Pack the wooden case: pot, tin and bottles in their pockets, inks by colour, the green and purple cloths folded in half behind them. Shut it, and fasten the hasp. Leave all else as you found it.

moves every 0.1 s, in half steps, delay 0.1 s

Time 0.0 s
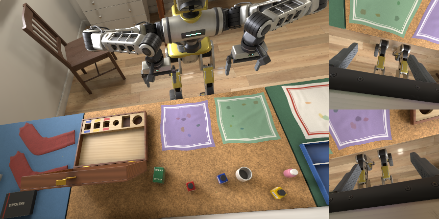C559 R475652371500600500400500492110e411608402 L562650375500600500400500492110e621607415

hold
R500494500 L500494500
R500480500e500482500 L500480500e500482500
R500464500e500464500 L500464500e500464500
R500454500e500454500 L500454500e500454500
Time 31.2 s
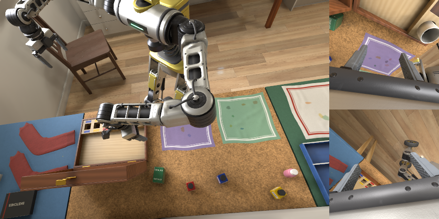C559 R347633410500600500540500592110e359584481 L455664318523597508472499596072e510600308

L532494440492516529500
L530502436493518531505
L529512432496520531500
L528524424498522530503
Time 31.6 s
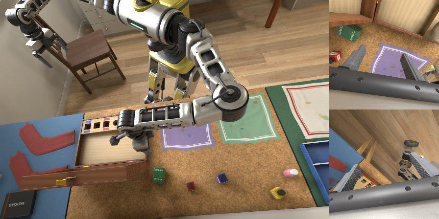C559 R347633410500600500540500592110e359584481 L461664304500600501486499599077e530600311

L527538417498522527500
L524550417498522524503
L521558423498522521500
L516552435499518517500
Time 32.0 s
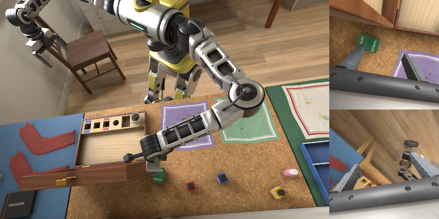C559 R347633410500600500540500592110e359584481 L467673287481598501502499600083e541604315

L510540452500512511500
L504524472500506506500
L500510489500502503500
hold
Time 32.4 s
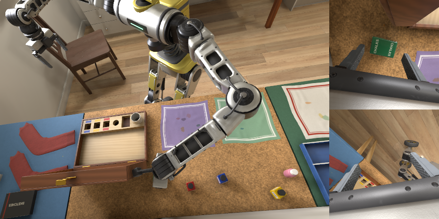C559 R347633410500600500540500592110e359584481 L469680278474597503510499599083e541607315

hold
L496518501
L490536504500502500500
L487540504
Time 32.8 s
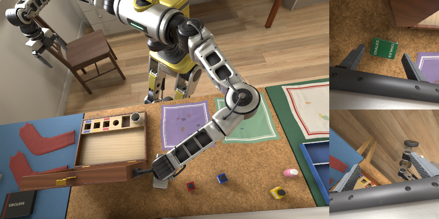C559 R347633410500600500540500592110e359584481 L468683278474596503510500599083e540608314

L489534502
L493520501
hold
hold
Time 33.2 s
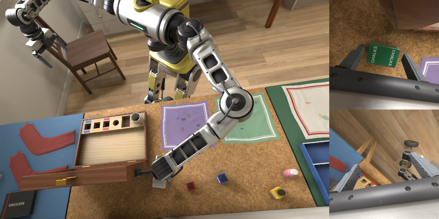C559 R347633410500600500540500592110e359584481 L466689278474596503511499599083e537610313

L500500500500500500469
hold
hold
hold
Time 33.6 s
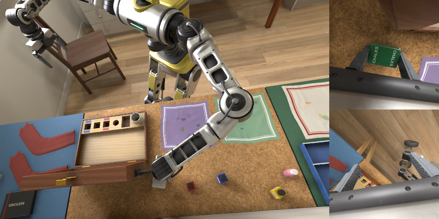C559 R347633410500600500540500592110e359584481 L466689278474596503511500599061e537610313

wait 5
L499498499
hold
hold
L506476500
L513452499e518478505
L518424502e527468508
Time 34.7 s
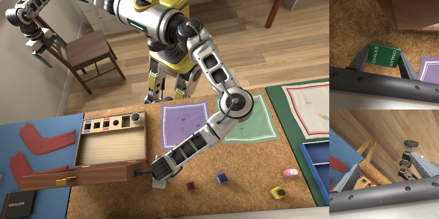C559 R347633410500600500540500592110e359584481 L466687278474596503511499599061e538610314

L517408509
L500412535501502504500
L481430564501504507500
L463454584501504510500
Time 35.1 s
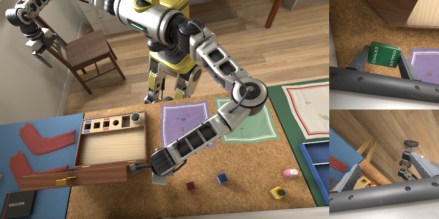C559 R347633410500600500540500592110e359584481 L469670281472596503512500599061e545604316

L452472592501504510500
L445482596503502509500
L440486594
L438492591503498503500
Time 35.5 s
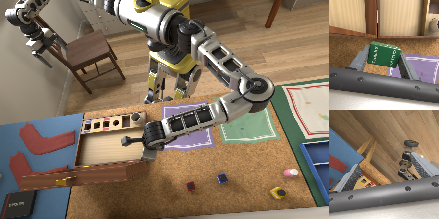C559 R347633410500600500540500592110e359584481 L459662301466594504514500599061e547603318

L435496589501494501500e447492476
L431500584501490499500e430486472
L430502580499488496500
R500500500 L427506577499486493500
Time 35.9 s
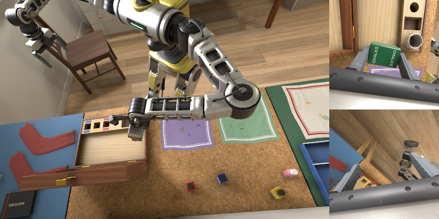C559 R347633410500600500540500592110e359584481 L445661320466594504510500600061e535602312

L425506575502484493500
L428514573502484493500
L433524569500486492500
L449544551500490494500e409514506
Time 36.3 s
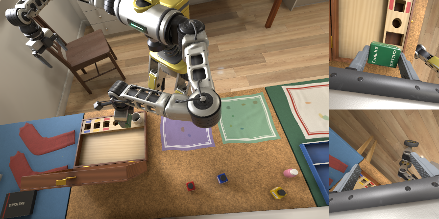C559 R347633410500600500540500592110e359584481 L429663336471596500498500600061e511602308

L471560530500492497500
L487558512
L497548503
L500526500
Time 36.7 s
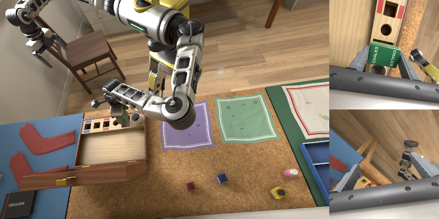C559 R347633410500600500540500592110e359584481 L421674344474597498492500600061e496606309

L500508500
hold
hold
L500502497
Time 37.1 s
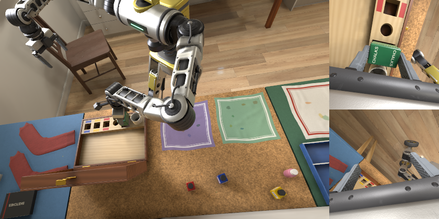C559 R347633410500600500540500592110e359584481 L421678344474597498492500600061e496608309

L499506496500498500500
L499512499
L500512500
L500512500
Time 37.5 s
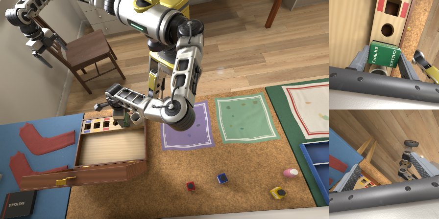C559 R347633410500600500540500592110e359584481 L421680344474597498492500600061e496609309

L500514500
L500518500
L500520500
L500520500
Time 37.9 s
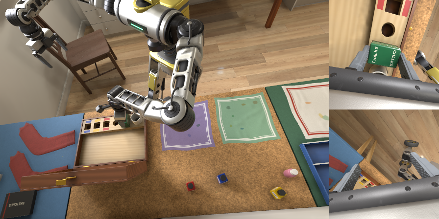C559 R347633410500600500540500592110e359584481 L421683344474597498492500600061e495611310

L500520500
L500512500
hold
hold
L501502499500500500510
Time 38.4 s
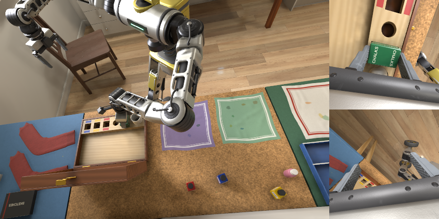C559 R347633410500600500540500592110e359584481 L421686344474596498492500600061e495613310

hold
hold
hold
L499488501
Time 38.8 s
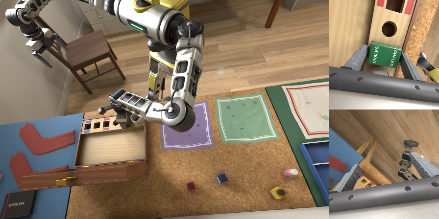C559 R347633410500600500540500592110e359584481 L421687344474596498492499600071e496614310

L500468500
L501446499e504464496
L507430499
L524434491
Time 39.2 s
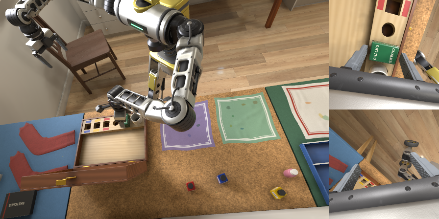C559 R347633410500600500540500592110e359584481 L421680343474596498492500600071e496610309

L554456479500500497500
L579480470500500494497
L592496466
L599504465502500496500
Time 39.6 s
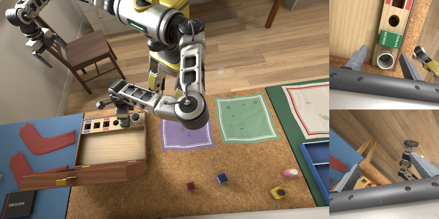C559 R347633410500600500540500592110e359584481 L432670339475597498492500600068e508604308

L600506464500500494500
L600508464500500494500
L599508465500500494500
L599506465500500494497
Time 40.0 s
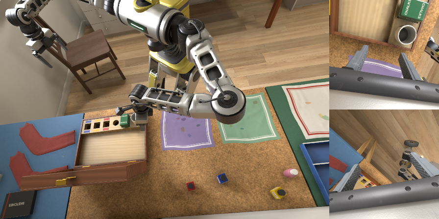C559 R347633410500600500540500592110e359584481 L453671332478598498492500600068e533604311

L599506462500500494500
L599506462500500494500
L599506462500500494500
L600506464
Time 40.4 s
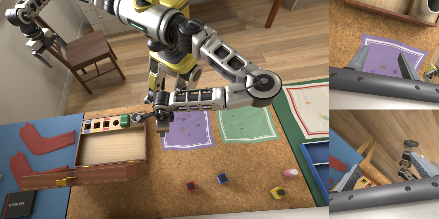C559 R347633410500600500540500592110e359584481 L475672324481598499492500600065e556604324

L600506464500500494500e568504579
L599506462500500494496e557506575
L597506461500500494500e547508571
L599506462500500494500
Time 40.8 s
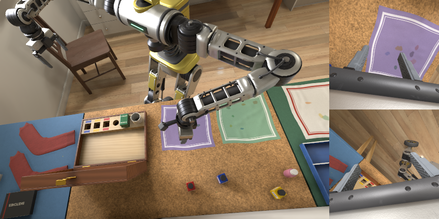C559 R347633410500600500540500592110e359584481 L497673316484599499492500600062e572605341

L599506465500500494500
L600506464500500494500
L600506464e518502546
L599506462500500494497e513504534
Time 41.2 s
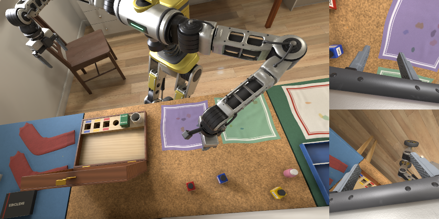C559 R347633410500600500540500592110e359584481 L518675308488599500492499600061e579605354

L599504462e509502527
L599504462500500494500e508502523
L599506465
L599508465500500494500
